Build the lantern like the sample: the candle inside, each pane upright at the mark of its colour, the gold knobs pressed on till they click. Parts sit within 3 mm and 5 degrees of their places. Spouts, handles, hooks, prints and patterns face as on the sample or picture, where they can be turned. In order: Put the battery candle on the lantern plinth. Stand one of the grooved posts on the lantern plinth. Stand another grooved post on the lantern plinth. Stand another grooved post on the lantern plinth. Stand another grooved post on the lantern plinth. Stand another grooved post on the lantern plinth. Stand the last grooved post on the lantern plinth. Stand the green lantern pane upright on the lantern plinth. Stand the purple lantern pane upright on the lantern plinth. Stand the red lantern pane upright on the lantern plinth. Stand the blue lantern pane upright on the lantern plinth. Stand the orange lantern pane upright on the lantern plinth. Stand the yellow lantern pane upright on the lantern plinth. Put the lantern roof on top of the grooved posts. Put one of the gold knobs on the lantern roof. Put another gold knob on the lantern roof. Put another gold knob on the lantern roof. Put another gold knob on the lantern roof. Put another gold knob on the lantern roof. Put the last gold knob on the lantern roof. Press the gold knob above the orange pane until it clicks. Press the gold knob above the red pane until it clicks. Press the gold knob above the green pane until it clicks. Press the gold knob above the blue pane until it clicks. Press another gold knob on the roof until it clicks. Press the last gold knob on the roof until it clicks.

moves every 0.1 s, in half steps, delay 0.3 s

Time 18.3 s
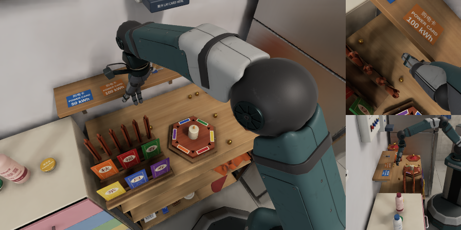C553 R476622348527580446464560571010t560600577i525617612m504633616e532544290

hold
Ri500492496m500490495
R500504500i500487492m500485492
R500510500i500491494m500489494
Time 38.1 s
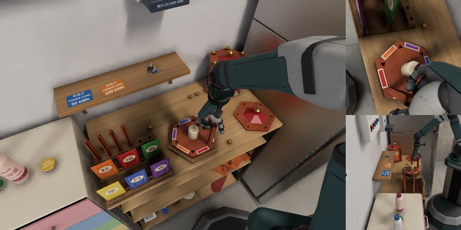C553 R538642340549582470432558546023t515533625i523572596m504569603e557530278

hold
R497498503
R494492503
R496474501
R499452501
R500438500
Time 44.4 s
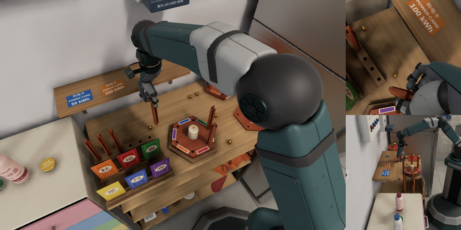C553 R488624356539580455447559561005t518553618i523575595m504571602e535544293

R599536535501478499500
R594536530501486499500
R574530523
R552524517500498500500
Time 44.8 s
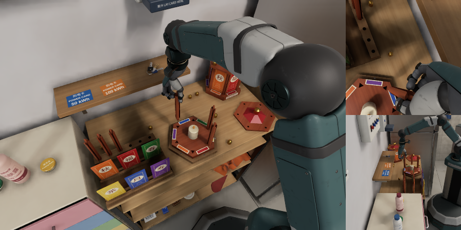C553 R510630364547581466435559549005t518553618i523575595m504571602e543543295

R525514509
R508504503
hold
hold
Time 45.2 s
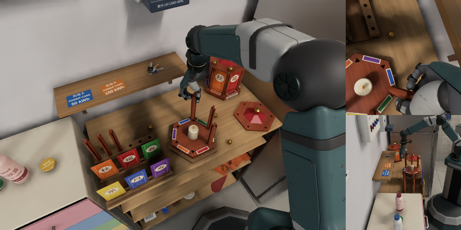C553 R524636369549581468434559546005t518553618i523575595m504571602e548543298

R500500500501496501500
R500500500503494500500
R500502500500492500500
R500502500500492500500
R500504500500490500500
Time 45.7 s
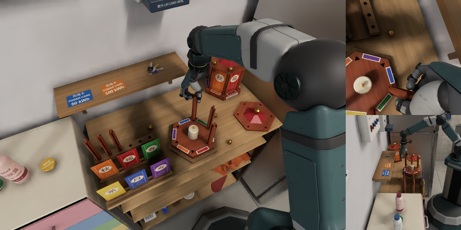C553 R525636369549581468433559546005t518553618i523575595m504571602e549543298

R499504499500490500500
R499506499500492500500
R500508500
R500510500
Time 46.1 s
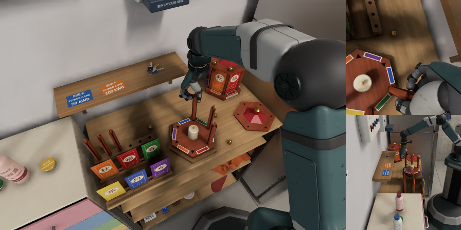C553 R525636369551581472430558542005t518553618i523575595m504571602e549543298

R500512500
R500512500
R500512500
R500512500
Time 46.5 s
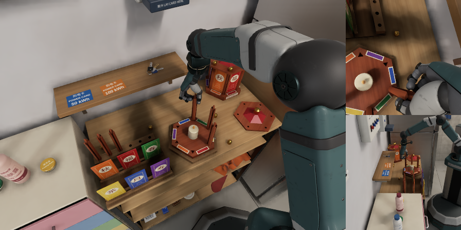C553 R525638369552581474429558539005t518553618i523575595m504571602e548543299

R500512500
R500512500
R500508500
hold
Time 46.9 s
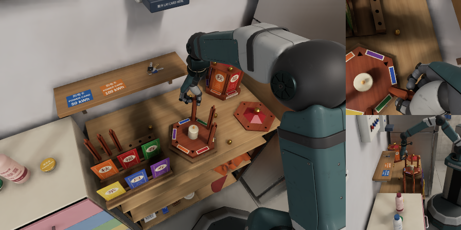C553 R525640369552581474429558540005t518553618i523575595m504571602e548544299

hold
Rt498485506i500499500m500499500
Rt498484506
Rt499484506
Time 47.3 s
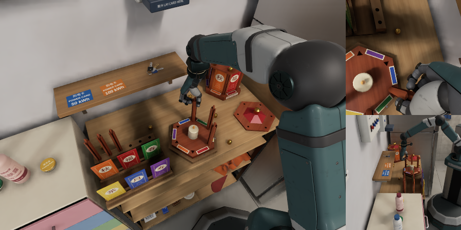C553 R525642369552581474429558540005t518553618i523575595m504571602e548544300

Rt498487503i500501500m500501500
Rt499496501
Rt499500500
Rt500503499
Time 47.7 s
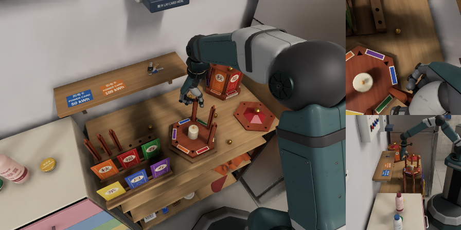C553 R525642369552581474429558540019t517537624i523574595m504570602e548544300

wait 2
R497500500
R496494501t499500500
R496476501
R499454501
R500440500
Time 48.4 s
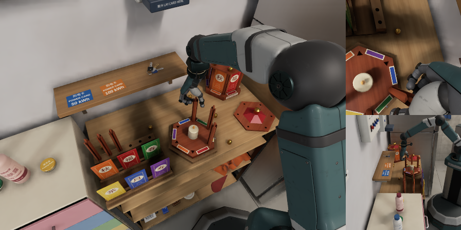C553 R525642369552581474429558540021t516537624i523575595m504571602e548544300

R499438499
R486442494500502500500
R472450485500506500500
R450458470499510501500
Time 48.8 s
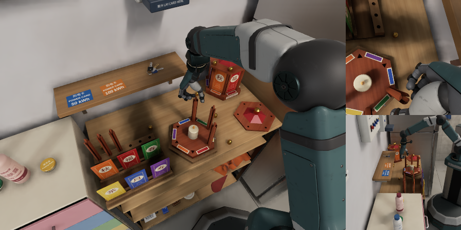C553 R524634370552581474429558540021t515537624i523575595m504571602e548542298

R429466457497512500500
R414474452497516500500
R409480451497520500500
R408488449499524501500
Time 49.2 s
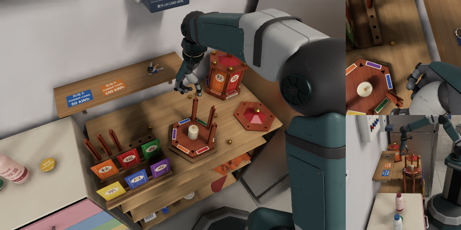C553 R518623366551581472430558542021t515537624i523575595m504571602e548540293

R407494451499528501500
R405500452497530500500
R405504455497532500500
R406508456500532500500
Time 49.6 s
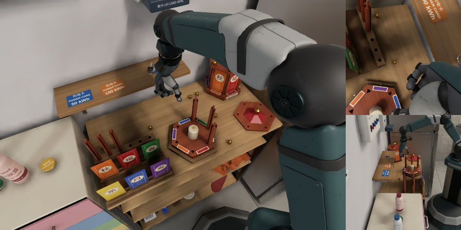C553 R500619356546581464437559550021t515537624i523575595m504571602e542539289

R405514458500530500500
R405518458499526499500
R405524461499524499500
R409528462500520500500
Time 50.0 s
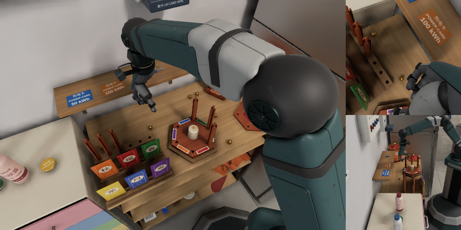C553 R479620346537580454449559562021t515537624i523575595m504571602e534542288

R416530467500514500500
R433526473
R454522483500504500500
R478512491
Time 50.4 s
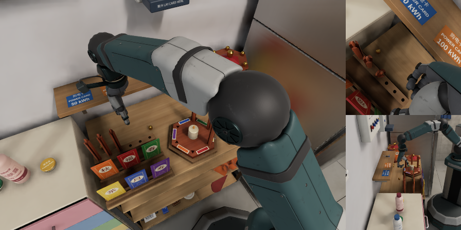C553 R459624337530580447461560570021t515537624i523575595m504571602e523548288

hold
R500500500
hold
R500504500
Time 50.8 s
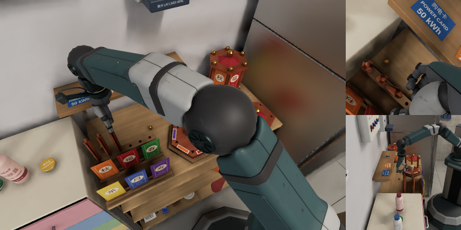C553 R449629333528579446464561571021t515537624i523575595m504571602e517553288

R500520500
R500538500
R501550501
R501552501
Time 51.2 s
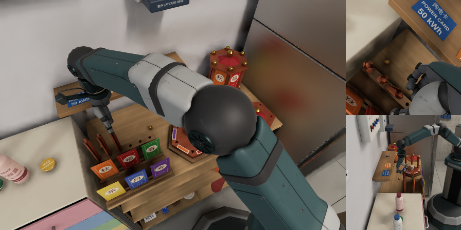C553 R449629333528580446464560571021t515537624i523575595m504571602e517553288

R503544497
R503534494
R503518494
hold
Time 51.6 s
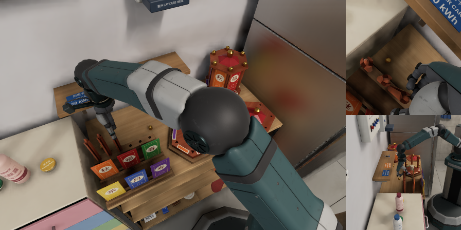C553 R449639333528580446464561571021t515537624i523575595m504571602e515555289

hold
hold
Rt503515495
Rt503515494
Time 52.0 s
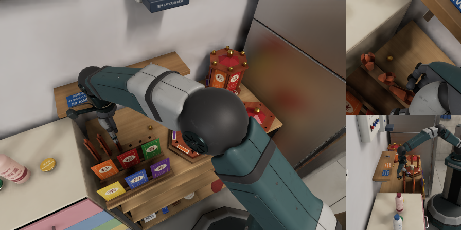C553 R449643332528580446464561571021t515537624i523575595m504571602e515556289

Rt503515494
Rt503513493
Rt502512494
Rt502513492
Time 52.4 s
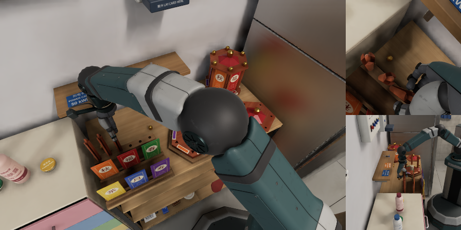C553 R449643332528580446464560571008t518549620i523575595m504571602e515556289

Rt502514491
Rt501514491
Rt501514490
Rt500514491
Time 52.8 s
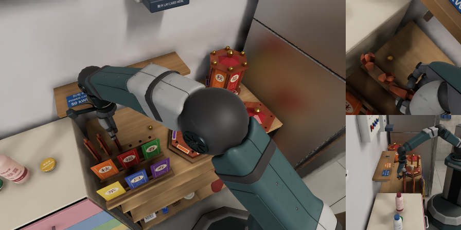C553 R449643332528580446464560571005t519554618i523576595m504572602e515556289

Rt500513491
hold
R500498500
R500480500t502508496
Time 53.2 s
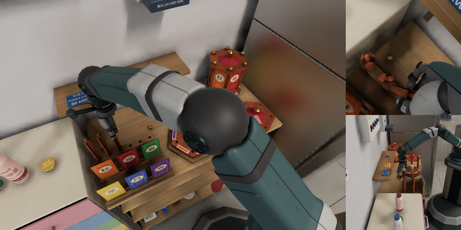C553 R449642332528580446464560571004t518555617i524577594m504571602e515556289

R500462500t503508496i500498501
R507456502
R518462505500502500500t503508496
R542460512500508500500t502508496
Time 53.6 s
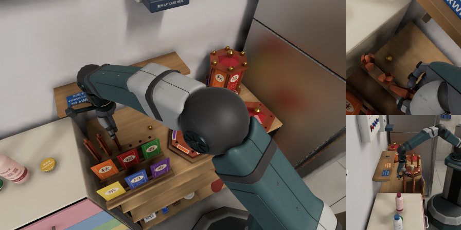C553 R449640332528580446464560571004t519555617i524577594m504572602e515555289

R565454519500514500500t501508496
R587458522500518500500
R601472520500518500500
R610488512500520500500
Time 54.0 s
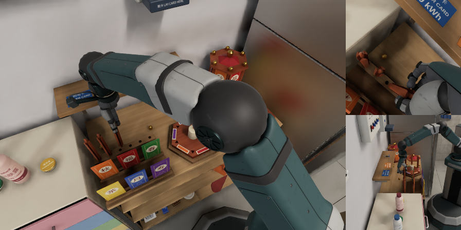C553 R455631334525580445467560572004t520555618i524578595m504571602e520551288

R613502503501520501500
R613514492500520500500
R611520486500520500500
R609522482500522500500
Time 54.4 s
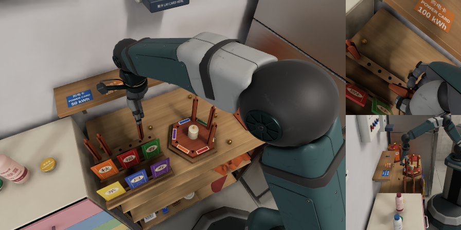C553 R476627337517580443477560577004t520555618i524578595m504571602e533540285

R610522479500522500500
R605524475500522500500
R598524476500520500500
R578520481500516500500
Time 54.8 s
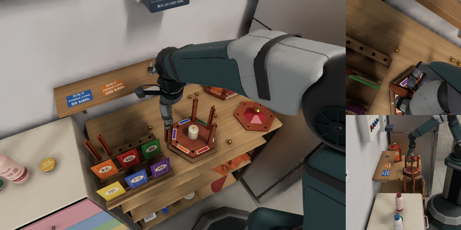C553 R499631334507581441489559580004t520555618i524578595m504571602e546532278

R556514486500512500500
R527508491
R509502497500502500500
hold
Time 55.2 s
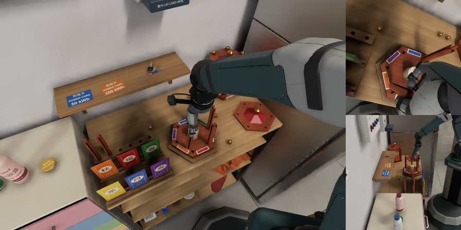C553 R517635329499581441500559581004t520555618i524578595m504571602e555528271

hold
hold
R501500501499496499500
R503500503496494498500
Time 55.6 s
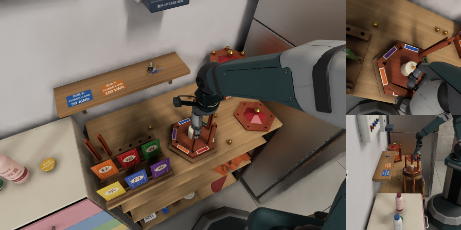C553 R519636329498581441501559581004t520555618i524578595m504571602e557528270

R503502503496492498500
R503504503496494498500
R501506501
R500510503499498499500
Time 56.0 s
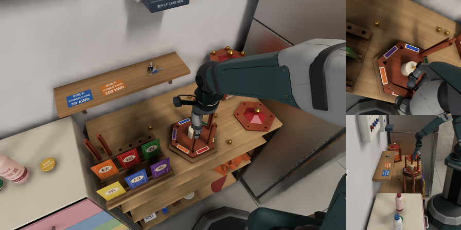C553 R520636329500580440500560580004t520555618i524578595m504571602e556528271

R500512500
R500512500
R500510500
R499510499
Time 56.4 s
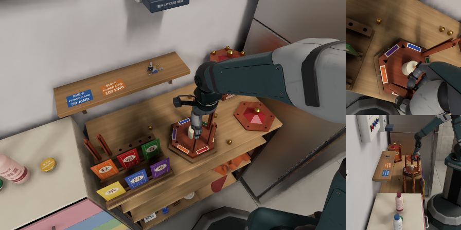C553 R520638329503579438498562579004t520555618i524578595m504571602e555529273

R499512499
R499512499
R500512500
hold
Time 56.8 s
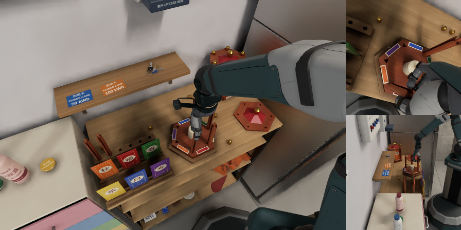C553 R520640329503579438498562579004t520555618i524578595m504571602e555529274

R500502500
hold
hold
Rt496486506i500499500
